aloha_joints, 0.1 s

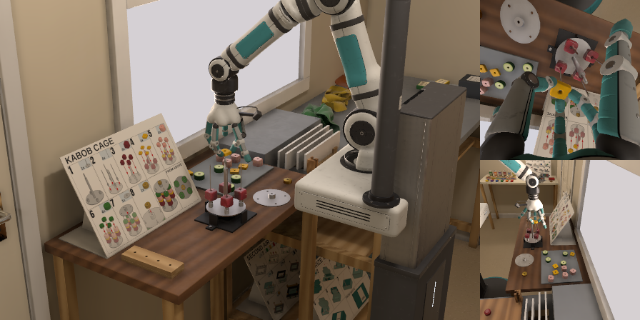R joints -5 12 120 0 48 -48, 495 40 1065, 0 0 -100, 60 80 0, 29, tips 0 -22 147, 103 -34 137, 13 18 147, -14 19 146, -105 -34 136. Torso joints 754. Base. Camera -640 1687 1918, 50 -76 -41, -84 -55 0
[-0.090, 0.206, 2.098, -0.002, 0.840, -0.831, 0.19, 0.000, -0.022, 0.147, 0.103, -0.034, 0.137, 0.013, 0.018, 0.147, -0.014, 0.019, 0.146, -0.105, -0.034, 0.136, 0.754, 0.000, 0.000, 0.000]

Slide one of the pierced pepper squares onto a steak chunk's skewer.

[-0.090, 0.231, 2.110, -0.003, 0.803, -0.828, 0.09, 0.000, -0.018, 0.146, 0.108, -0.035, 0.134, 0.011, 0.015, 0.146, -0.013, 0.018, 0.146, -0.104, -0.034, 0.136, 0.754, 0.000, 0.000, 0.000]
